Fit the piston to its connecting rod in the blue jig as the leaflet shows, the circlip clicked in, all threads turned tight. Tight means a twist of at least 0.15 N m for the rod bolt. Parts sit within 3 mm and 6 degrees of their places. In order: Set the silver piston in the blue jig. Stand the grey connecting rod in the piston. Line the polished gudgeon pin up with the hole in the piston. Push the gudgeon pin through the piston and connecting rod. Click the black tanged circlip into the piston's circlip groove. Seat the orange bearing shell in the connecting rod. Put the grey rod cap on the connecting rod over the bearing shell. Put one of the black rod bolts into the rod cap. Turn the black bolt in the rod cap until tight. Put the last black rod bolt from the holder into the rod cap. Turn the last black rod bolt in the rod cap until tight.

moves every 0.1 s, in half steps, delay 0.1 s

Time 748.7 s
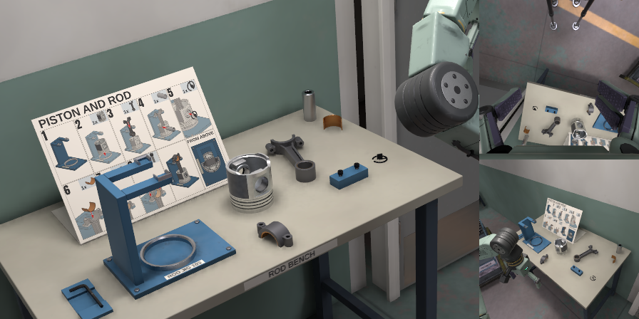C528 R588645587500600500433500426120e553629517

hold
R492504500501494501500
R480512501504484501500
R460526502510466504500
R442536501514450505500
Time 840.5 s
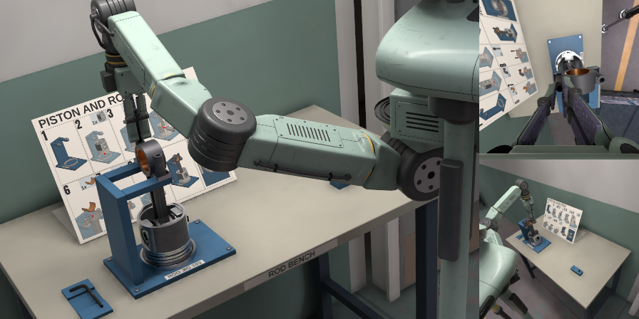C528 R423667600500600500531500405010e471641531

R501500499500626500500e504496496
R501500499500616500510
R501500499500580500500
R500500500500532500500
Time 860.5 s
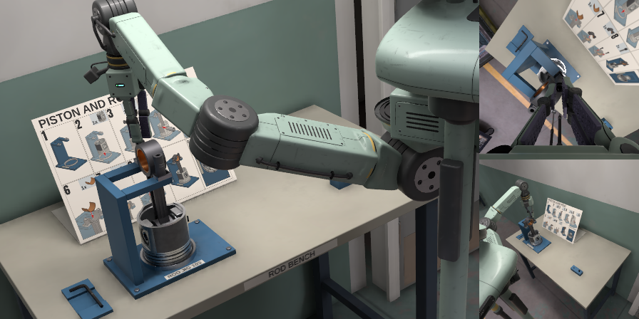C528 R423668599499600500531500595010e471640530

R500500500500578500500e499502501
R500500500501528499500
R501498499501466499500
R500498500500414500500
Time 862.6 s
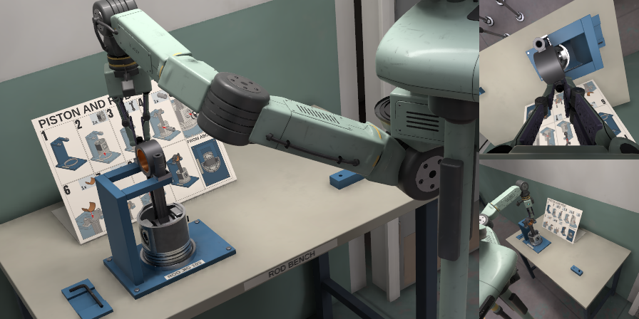C528 R423669599500600500401500485016e477630530

R500500500500500500500
R500500500500536500500
R501500499500580500500
R500500500500602500500
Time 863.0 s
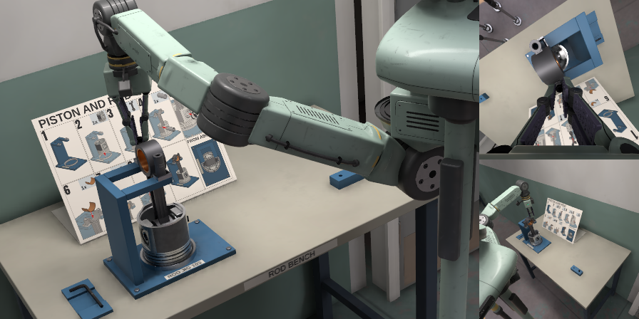C528 R423669599500600500400500501011e476630530

R500500500500608500500
R500500500501608499500
R499500499501608499500
R499500499500608500500
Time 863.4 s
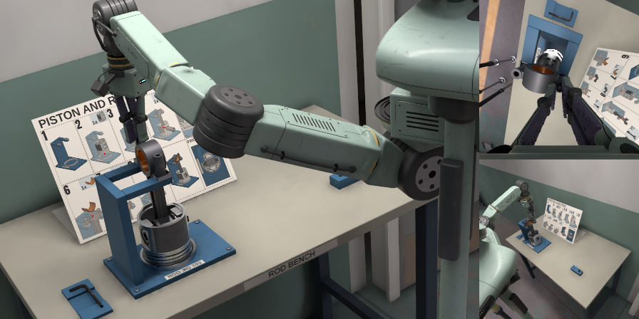C528 R423669599500600500429500571010e474635529

R500502500500608500500
R500502500500608500500
R500500500500610500500
R500502500500608500500
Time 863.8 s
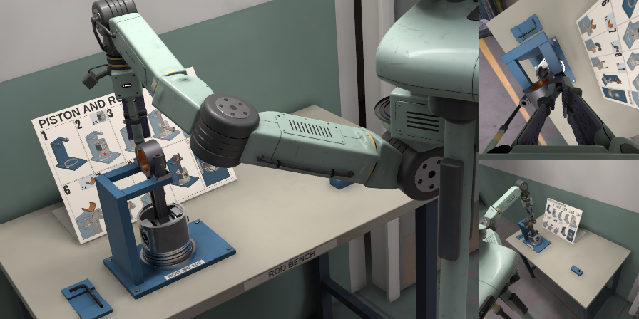C528 R423669599500600500498500600010e472639530

R500502500500604500510
R500502500500568500505
R500500500501526499509
R500496500501468499500
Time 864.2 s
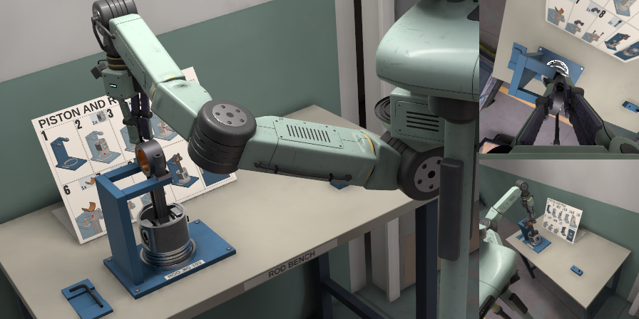C528 R423669599500600500556500583015e470642530

R501492499500422500500
R501494499499396501500
R501498501500392500500
R500500500500394500500
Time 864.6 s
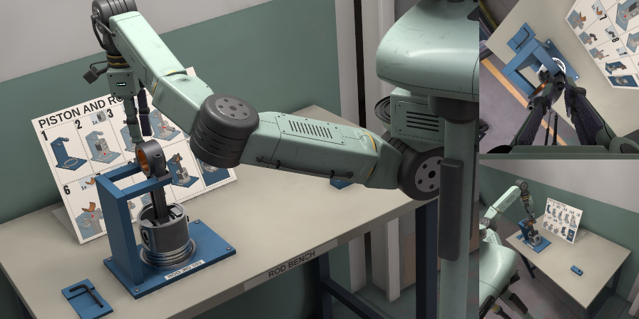C528 R423668599500600500514500599019e472639530

R500500500500394500500
R501500501500392500500
R501500501500394500500
R500500500500394500500
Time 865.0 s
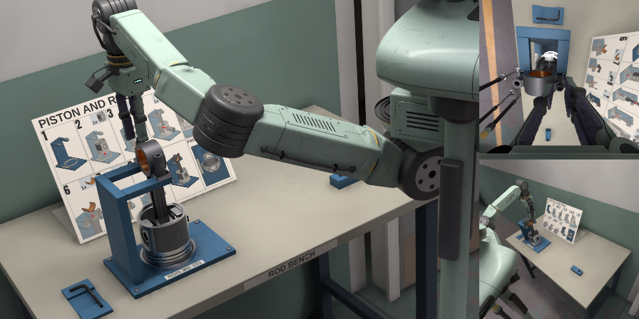C528 R423668599500600500434500575019e474634530

R500500500500394500500
R500504500500394500500e504494498
R500506500500402500497
R499506501501432499500
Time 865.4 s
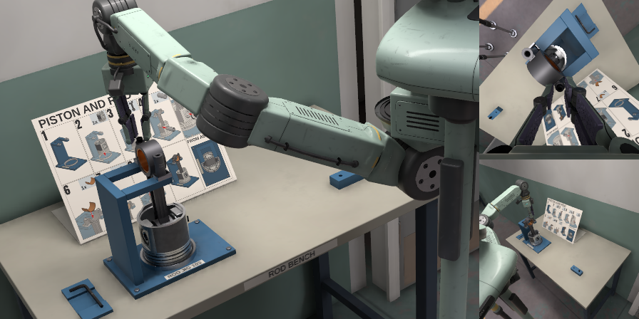C528 R423668599500600500400500508019e476631530

R499504501500464500481e501502499
R500500500500486500500
R500500500500498500500
R500500500500538500500
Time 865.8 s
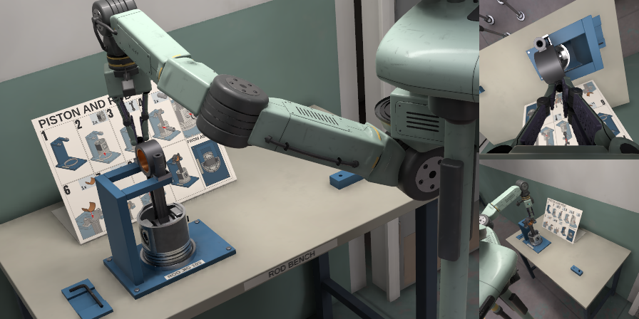C528 R423669599500600500401500483011e476631530

R501500499501580501500
R501500499500602500500
R499500499500608500500
R499500499500608500500
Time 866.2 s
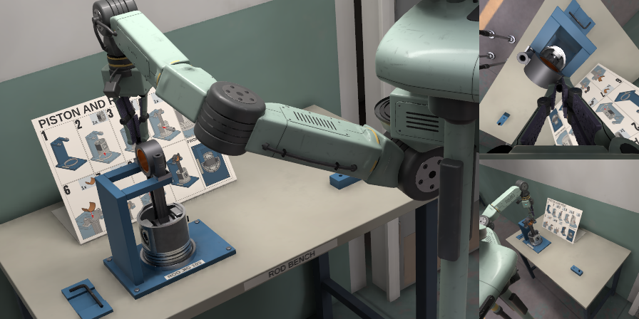C528 R423669599500600500408500538010e475633529

R499500499500608500500
R500500500500608500500
R500500500500608500500
R500500500500608500500
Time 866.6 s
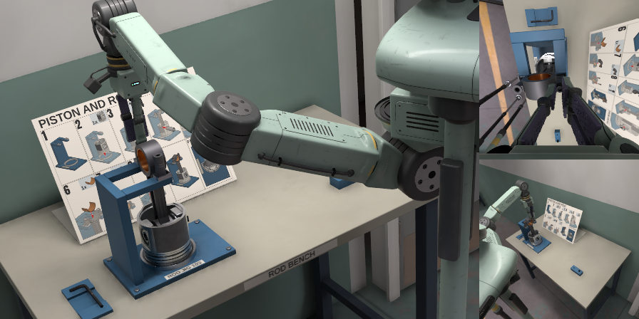C528 R423669599500600500462500592010e472638530

R500500500501606501500
R499500499501610501500
R500502500500602500510e500500500
R500502500500570500505
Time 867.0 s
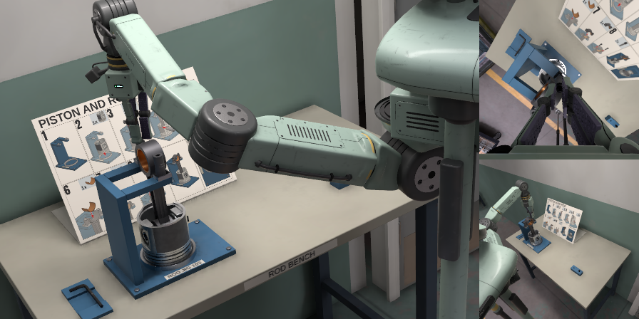C528 R423669599500600500528500596010e471641530

R500500500501528499509
R500496500501462499500
R501492499500410500500
R501492499500384500500
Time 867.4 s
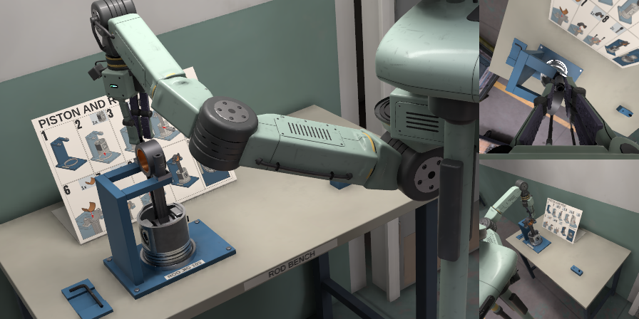C528 R423668599500600500538499592020e471640530

R503498500500376500500
R500500500500376500500
R501500501500376500500
R500500500500378500500
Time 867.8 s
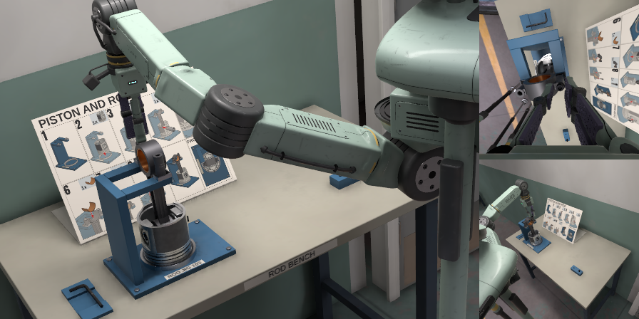C528 R423668599500600500454500589020e474635529

R500500500500380500500
R499504501500378500500e501498501
R500510503501386499496
R499510501501422499500
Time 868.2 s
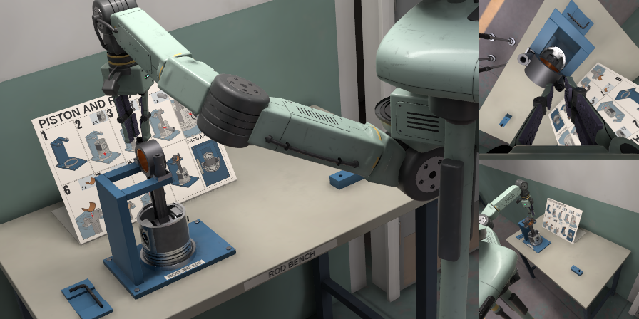C528 R423668599500600500402500522020e476630530

R500506500500462500500
hold
R500500500500498500500
hold
